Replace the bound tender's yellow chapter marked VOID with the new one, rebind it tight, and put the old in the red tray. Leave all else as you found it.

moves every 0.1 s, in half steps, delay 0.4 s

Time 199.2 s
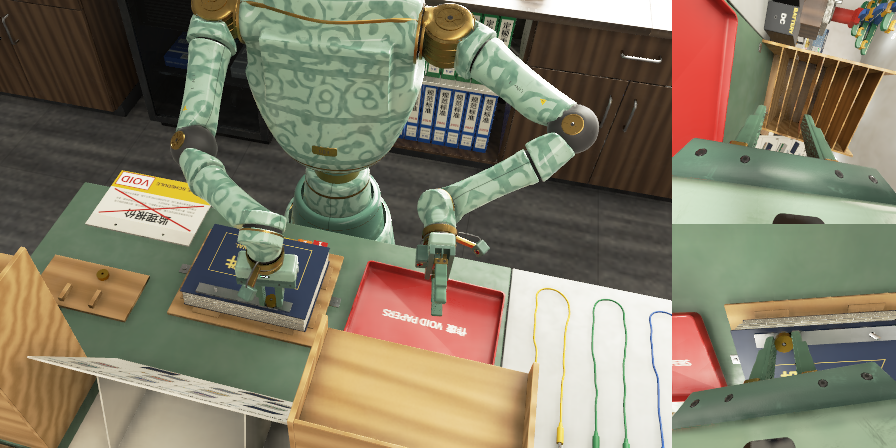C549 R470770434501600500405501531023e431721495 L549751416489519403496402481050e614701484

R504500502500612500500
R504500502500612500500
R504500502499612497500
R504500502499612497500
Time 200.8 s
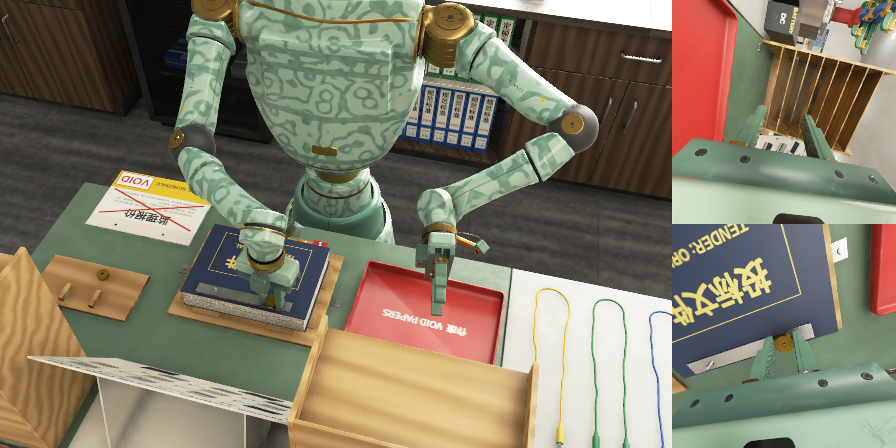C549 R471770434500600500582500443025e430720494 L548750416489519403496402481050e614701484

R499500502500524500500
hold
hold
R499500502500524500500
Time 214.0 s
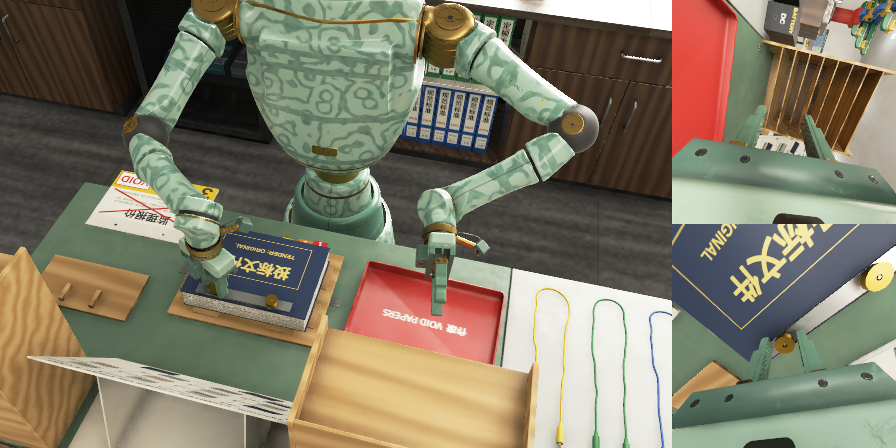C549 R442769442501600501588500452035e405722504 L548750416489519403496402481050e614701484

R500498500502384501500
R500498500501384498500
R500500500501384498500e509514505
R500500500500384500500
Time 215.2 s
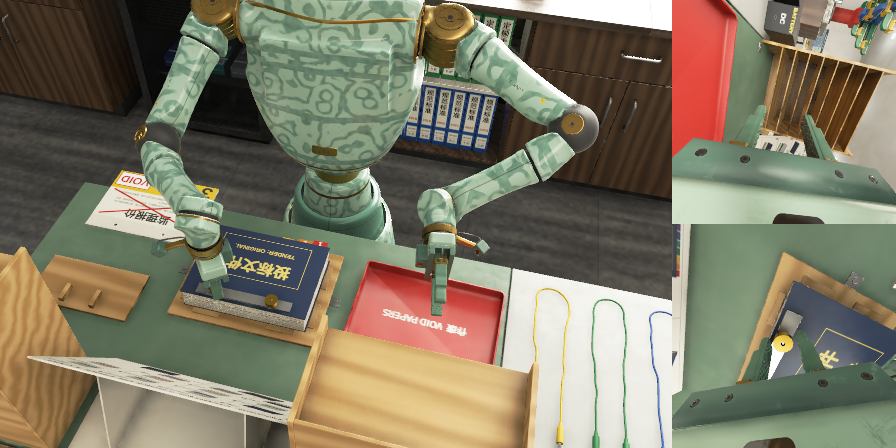C549 R442769442500600501443499582035e410728506 L549750416489519403496402481050e614701484

R499500502500384500500
R500498500501384498500
R500498500501384498500e511510501
R500498500499384497500
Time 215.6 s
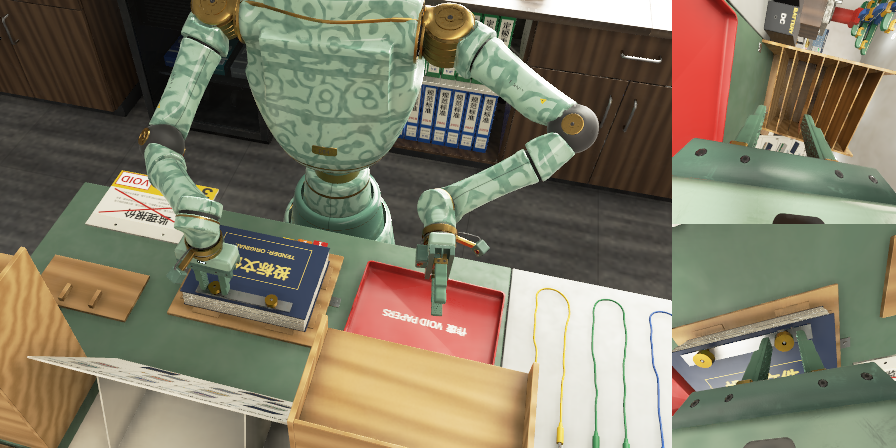C549 R442769442500600501400500507035e412729506 L549750416489519403496402481050e614701484

R500498500500392500465
R500498500500434500500
R502500501500476500500
hold
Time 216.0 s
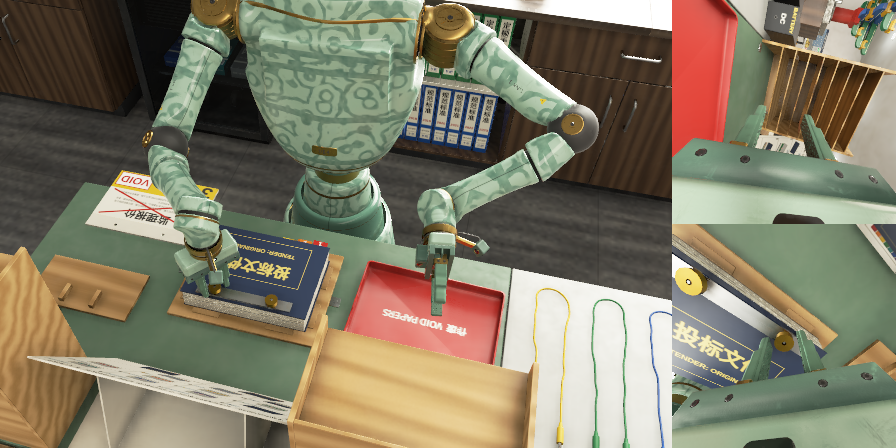C549 R442769442501600501432501427035e413731506 L549751416489519403496402481050e614701484

R501500503500508500500
R501500503500550500500
R502500501500596500500
R502500501500614500500e497498501
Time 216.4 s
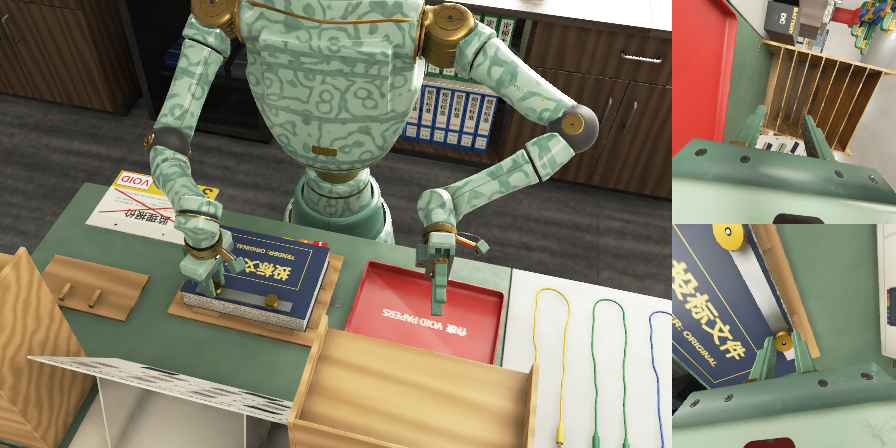C549 R441769442500600501457501410023e414731506 L548750416489519403496402481050e614701484

R502500501499616502500
R502500501499616502500
R502500501499616502500
R501500503499616502500
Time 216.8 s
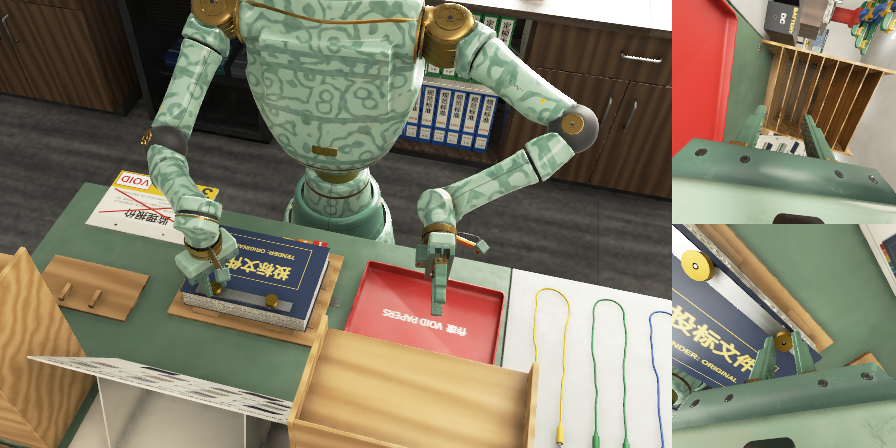C549 R441769442501600501414501450023e413730506 L548750416489519402496402481050e614701484

R501500503499618502500e496496500
R501500503499618502500
R501500503499616502500
R501500503500616500500
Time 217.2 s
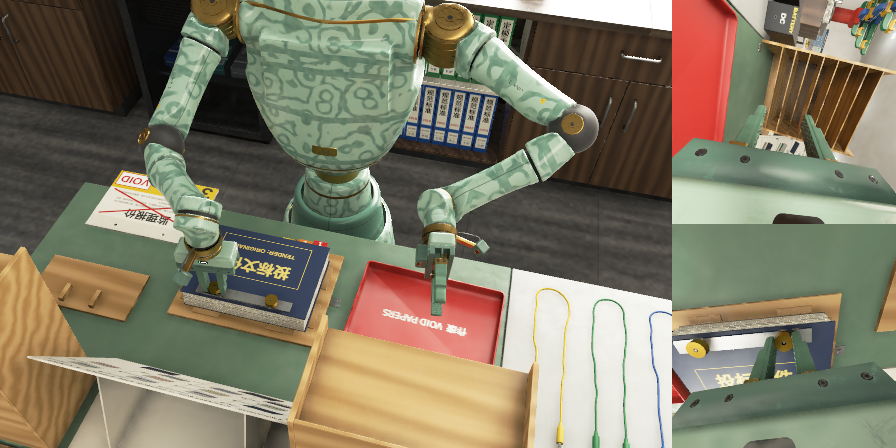C549 R442769442501600500407501536023e410728506 L548751416489519403496402481050e614701484

R501500503500616500500
R501500503500616500500e496494498
R501500503500616500500
R501500503500618500500
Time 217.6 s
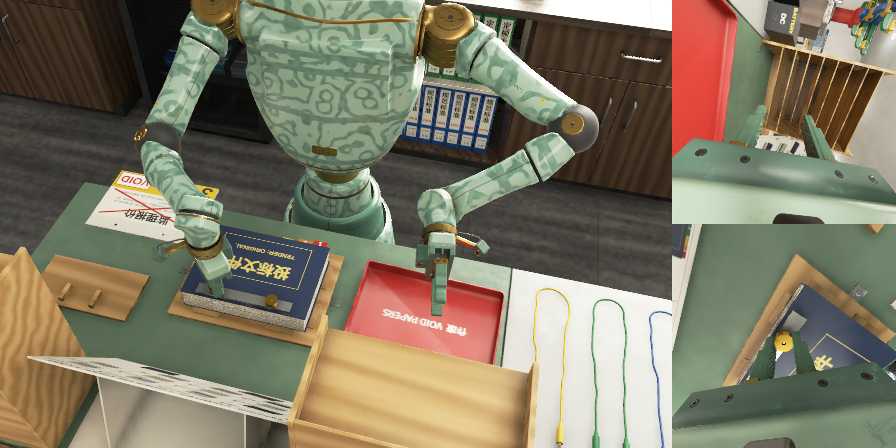C549 R442769442500600500469500595023e409727506 L549751416489519403496402481050e614701484

R501500503499618502500
R501500503499616502500
R503500504500616500500e495494497
R503500504500616500500
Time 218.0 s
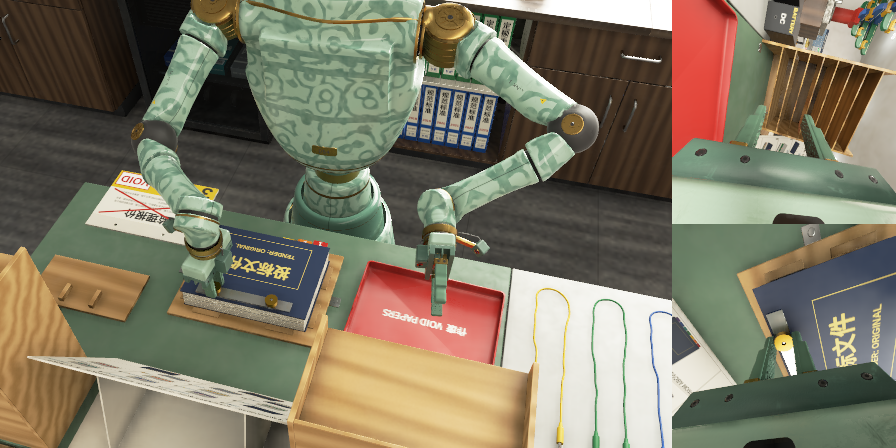C549 R442769442501600500555499583023e408725505 L548751416489519403496402481050e614701484

R503500504500616500500
R503500504500616500500
R503500504500616500500e496494498
R503500504500616500500
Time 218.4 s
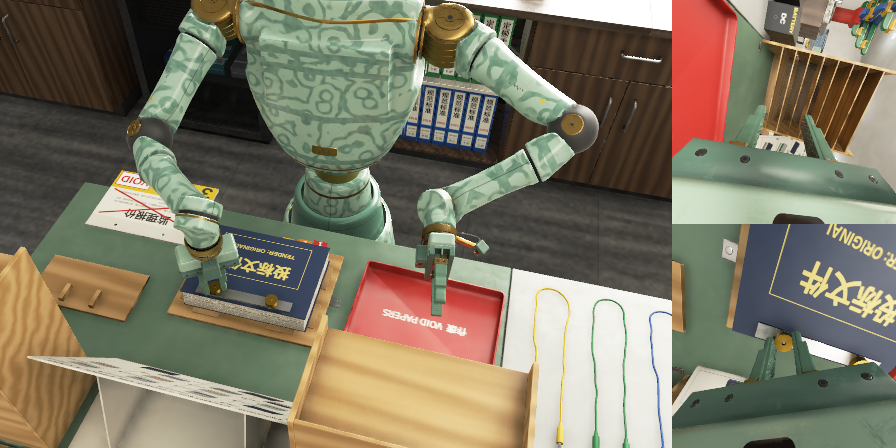C549 R442769442501600500600499509023e406723504 L548751416489519403496402481050e614701484

R503500504500618500500
R504500505500618500500
R504500505500608500500
R504500505500566500500
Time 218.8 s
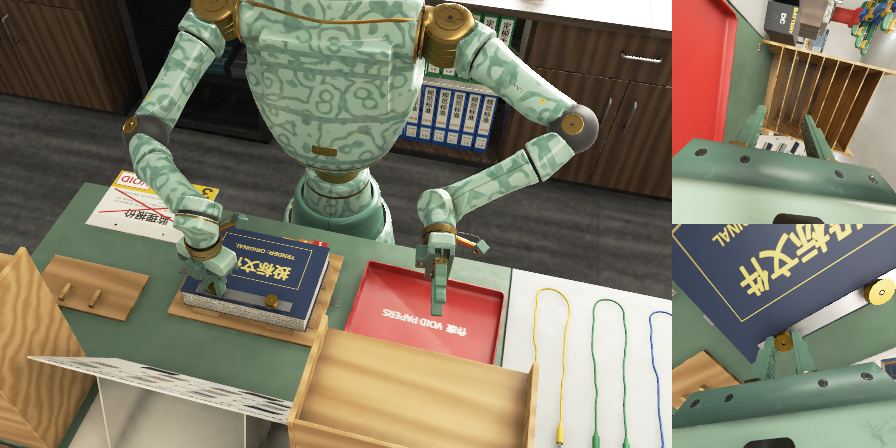C549 R442769442501600500570500428023e405721504 L548750416489519403496402481050e614701484

R504500505500522500500
hold
hold
R504500505500498500513
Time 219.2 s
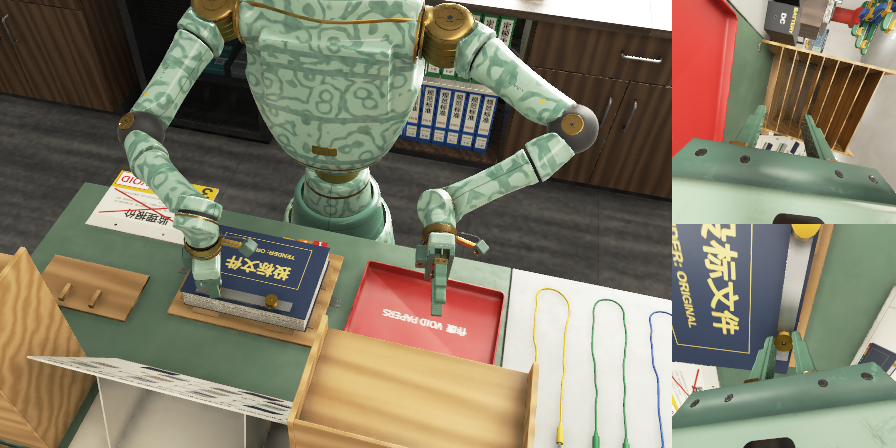C549 R442769442501600500504500400023e403718504 L548751416489519403496402481050e614701484

hold
hold
R500498500
R498498499500492500500
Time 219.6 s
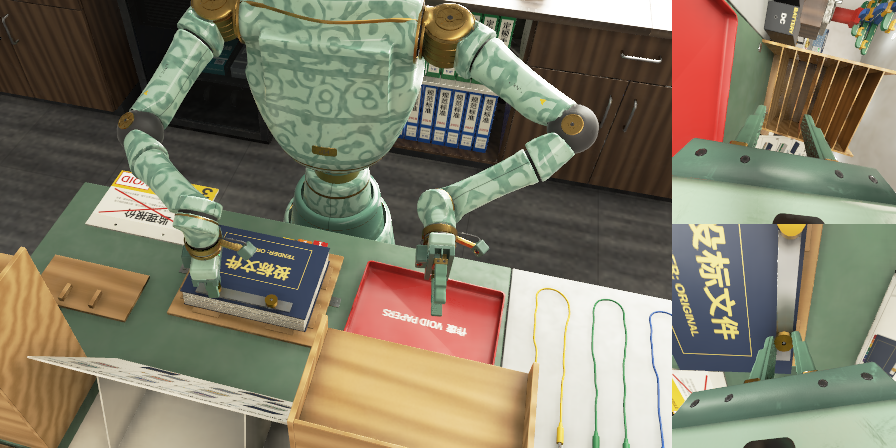C549 R442769442501600500502500400028e403718504 L548751416489519403496402481050e614701484

R498498499500450500500e506510501
R500498500500406500500
R501500503500386500500
R499498502500384500500
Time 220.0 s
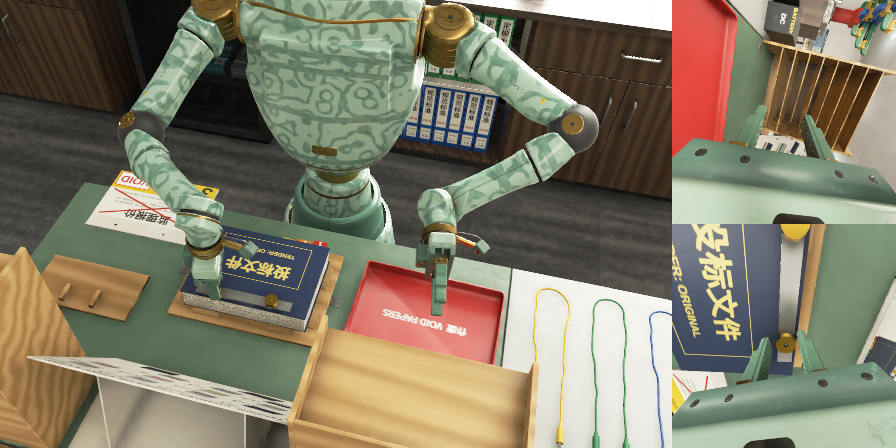C549 R442769442501600500505500400036e403718504 L549750416489519403496402481050e614701484

R500500500502384501500
R500500500502384501500e511514501
R500500500501384498500
R499498502501384498500
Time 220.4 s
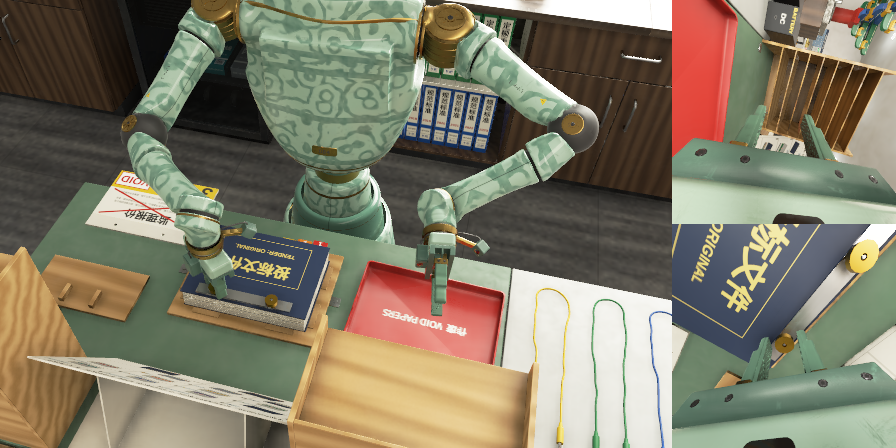C549 R442769442501600500575500433036e404721504 L549750416489519403496402481050e614701484

R499498502500382500500
R500500500500384500500e512512504
R500500500500384500500
R499500502500384500500
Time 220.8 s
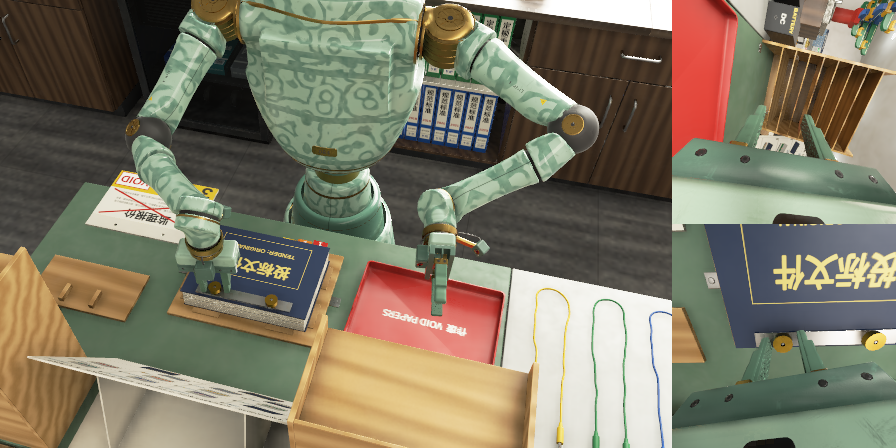C549 R442769442501600501599499516036e406723504 L549750416489519403496402481050e614701484

R500500500500384500500
R500498500500384500500e510512503
R500498500500384500500
R499500502500382500500
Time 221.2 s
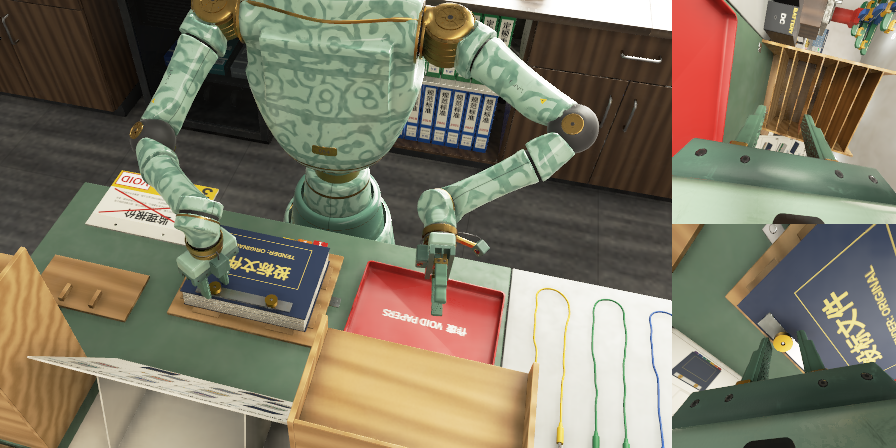C549 R442769442500600501549499587036e408725505 L549750416489519403496402481050e614701484

R500500500500382500500
R500498500501384498500e508510502
R500498500501384498500
R500500500500384500500
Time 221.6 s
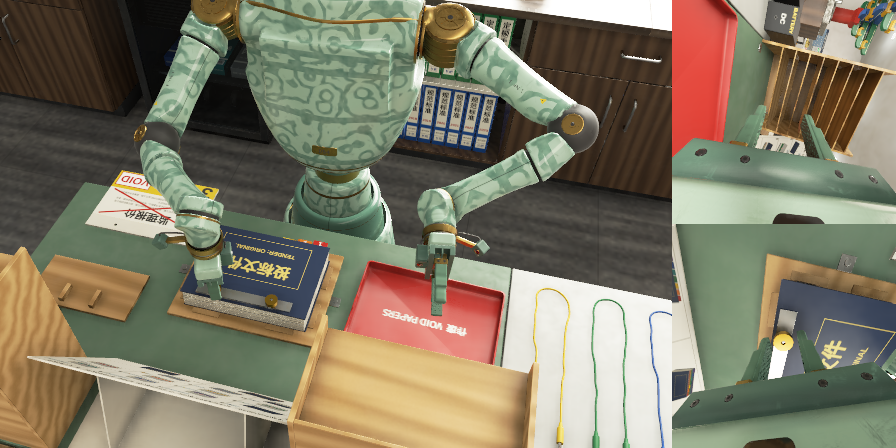C549 R442769442500600501463500593036e409727506 L549750416489519403496402481050e614701484

R499500502500384500500
R499500502501384498500e509510505
R500498500501382498500
R500498500498384499500
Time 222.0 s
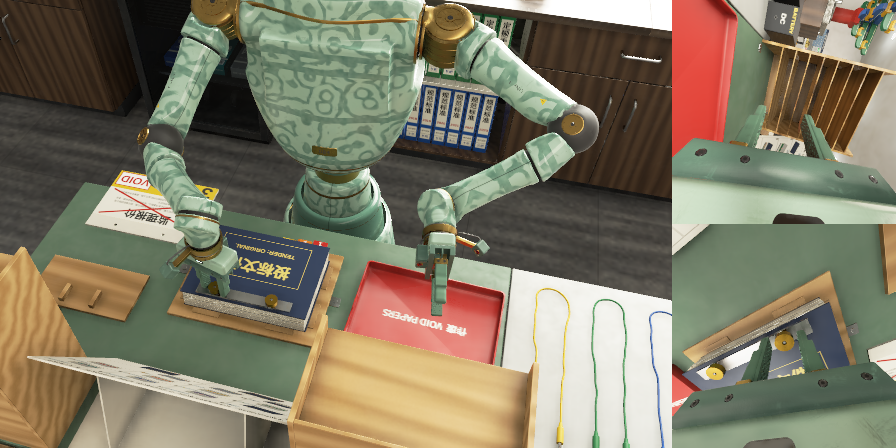C549 R442769442500600501404500529036e411729506 L549750416489519403496402481050e614701484

R501500503498384499500
R499500502500392500464e510508503
R500498500500432500500
hold
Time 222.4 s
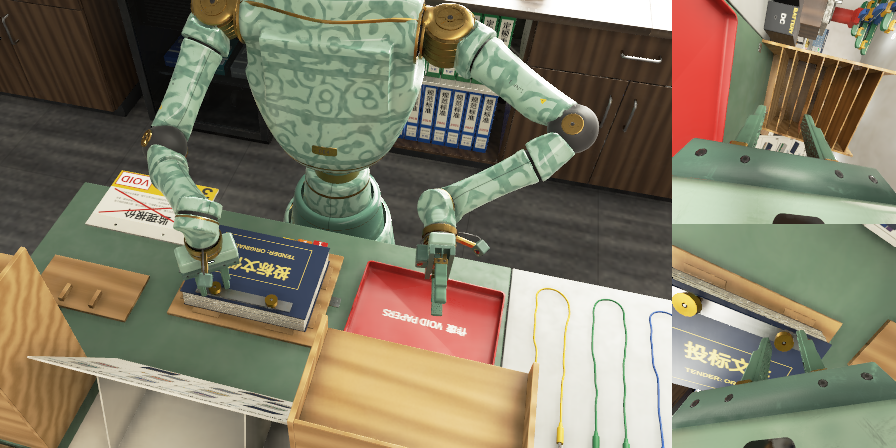C549 R442769442501600500417501444036e413730506 L549750416489519403496402481050e614701484

hold
R502500501500508500500
R502500501500550500500
R502500501500594500500
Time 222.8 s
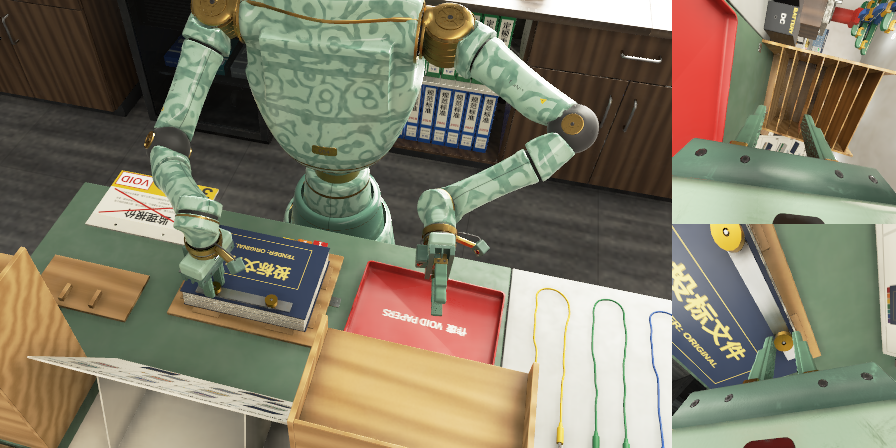C549 R441769442500600500457500410025e414731507 L548751416489519403496402481050e614701484

R502500501500614500500
R502500501500616500500e494498499
R502500501499616502500
R502500501499616502500
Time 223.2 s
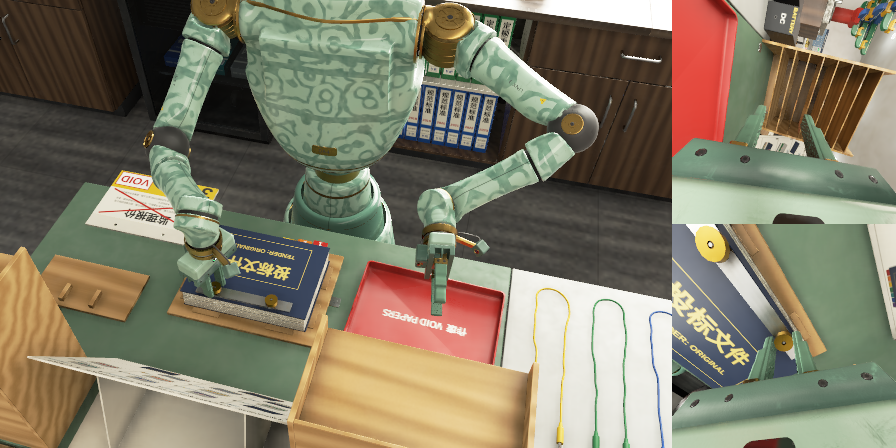C549 R441769442500600500427501432025e413731506 L548750416489519403496402481050e614701484

R502500501499618502500
R500500500499618502500e496496500
R499500502499616502500
R499500502499616502500
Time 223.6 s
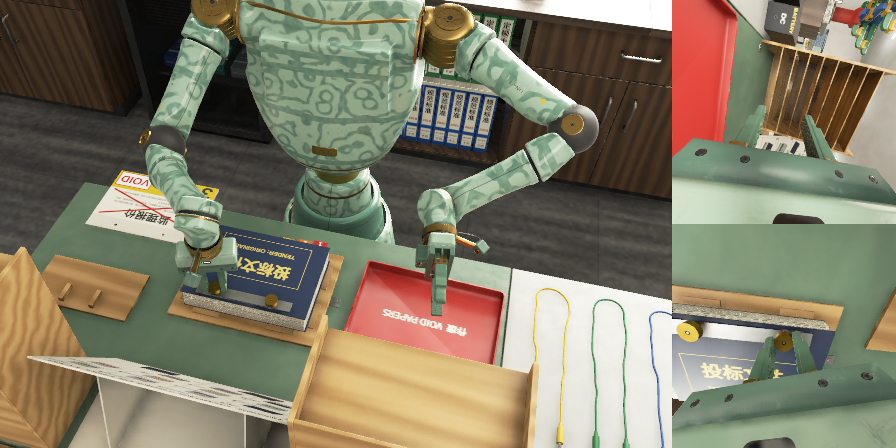C549 R442769442501600501401500514025e411729506 L548750416489519403496402481050e614701484

R499500502500616500500
R501500503500616500500
R501500503500616500500e498494499
R501500503500616500500
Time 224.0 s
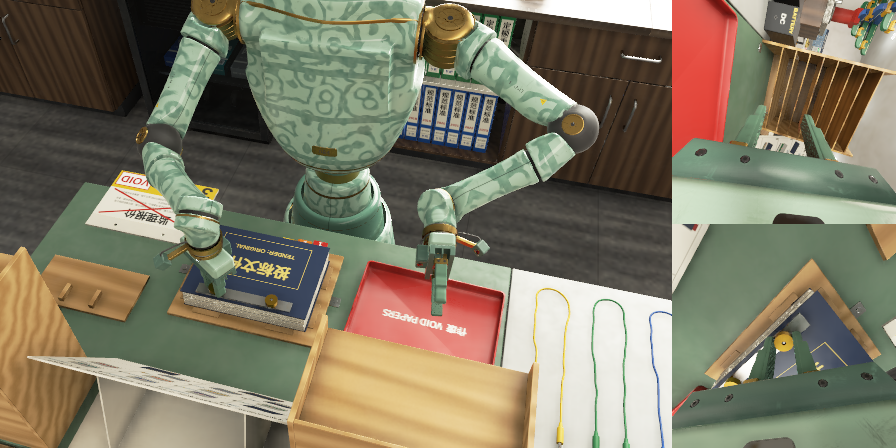C549 R442769442500600500449500586025e409728506 L549751416489519403496402481050e614701484

R501500503500618500500
R501500503500618500500
R500500504500616500500
R500500504500616500500e495494497
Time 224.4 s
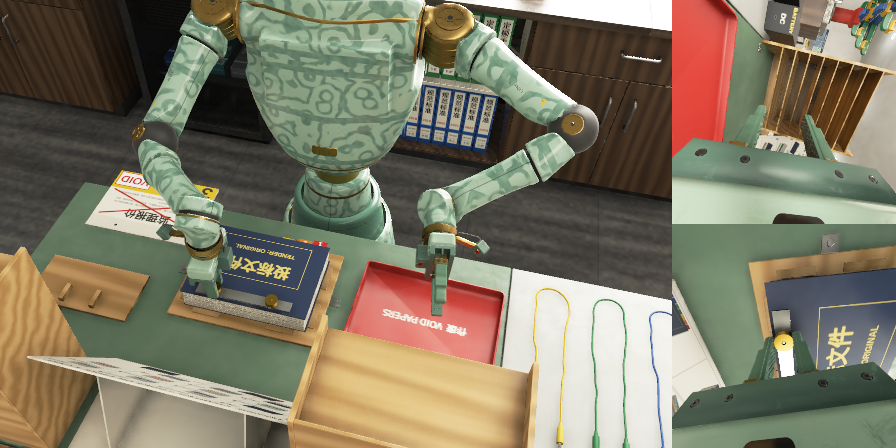C549 R442769442500600500535500594024e408726505 L549750416489519402496402481050e614701484

R500500504502616501500
R500500504502618501500
R502500505499618502500
R502500505499616502500e496494500
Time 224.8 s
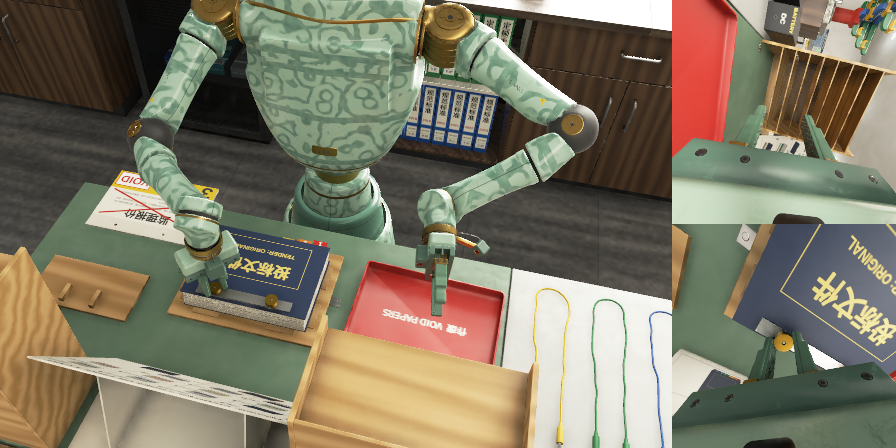C549 R442769442501600500595499531024e406724505 L548751416489519403496402481050e614701484

R502500505500616500500
R501500503500616500500
R499500502500616500500
R499500502500608500500
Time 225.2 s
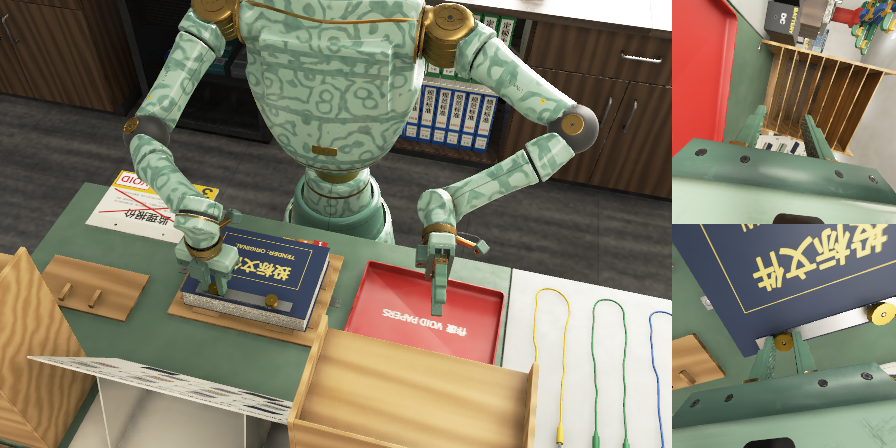C549 R442769442500600500584500445024e405721504 L548750416489519403496402481050e614701484

R498500504500568500500
hold
hold
hold
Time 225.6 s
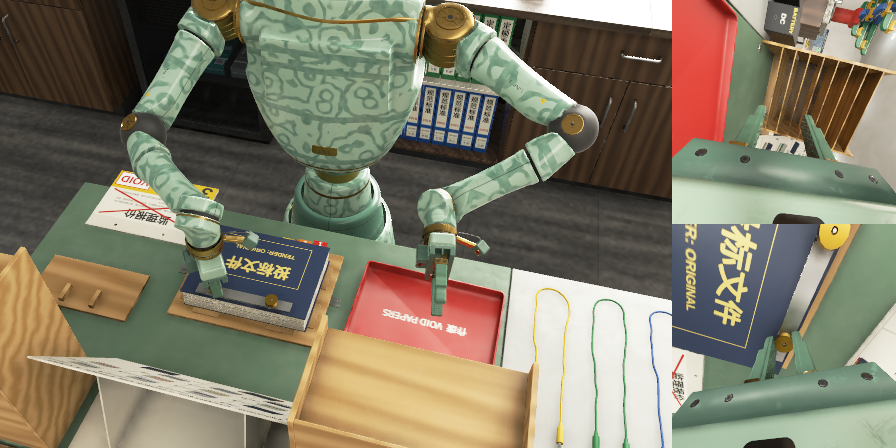C549 R442769442501600500512500401023e404719504 L549751416489519403496402481050e614701484

R498500504500500500513
hold
hold
hold
R502498501500472500500
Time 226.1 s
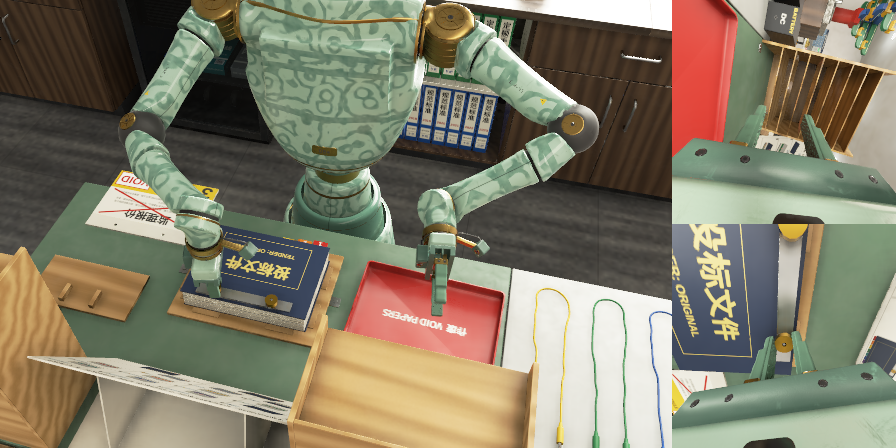C549 R442769442501600500502500400023e403718504 L549751416489519403496402481050e614701484

R502498501500426500500e506512501
R500500500501394498500
R500500500501384498500
R500498500500384500500
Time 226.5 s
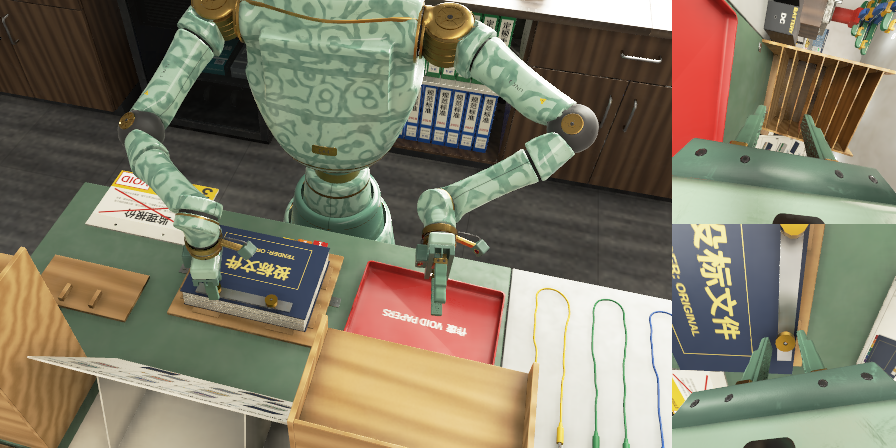C549 R442769442501600500505500400036e403719504 L548750416489519403496402481050e614701484

R499498502500384500500e510514503
R499500502500384500500
R500500500500382500500
R500500500500382500500
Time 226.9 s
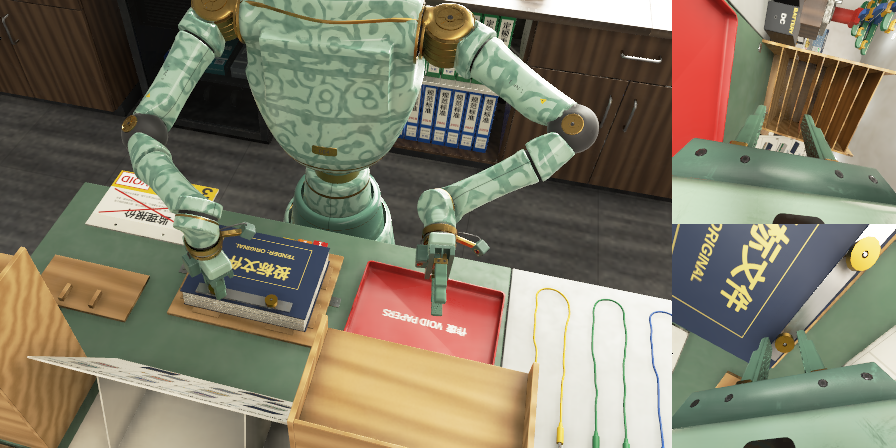C549 R442769442501600501574500433036e405721504 L548750416489519403496402481050e614701484

R500498500500384500500
R500498500500384500500e511512501
R500500500500384500500
R501500503500384500500
